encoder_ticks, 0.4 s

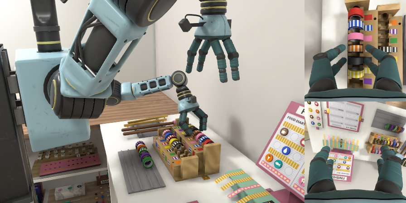R joints -11 133 36 104 -44 95 125, 392 -268 416, 0 0 -100, 0 100 0, 112, tips 19 -66 131, 19 66 131, -19 66 131, -19 -66 131. L joints 53 12 -44 70 66 -85 25, 560 -2 117, 2 -51 -86, -97 19 -14, 44, tips 19 30 131, 19 -30 131, -19 -30 131, -19 30 131. Torso joints 709. Base. Camera -15 -735 532, 44 85 -30, 88 -47 -3
1920,3565,2462,3233,1549,3131,3472,112,19,-66,131,19,66,131,-19,66,131,-19,-66,131,2652,2184,1544,2846,2794,1084,2330,44,19,30,131,19,-30,131,-19,-30,131,-19,30,131,709,0,0,2048

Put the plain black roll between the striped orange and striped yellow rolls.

1921,3564,2462,3234,1549,3131,3472,112,19,-66,131,19,66,131,-19,66,131,-19,-66,131,2653,2211,1560,2949,2806,1031,2400,44,19,30,131,19,-30,131,-19,-30,131,-19,31,131,709,0,0,2048
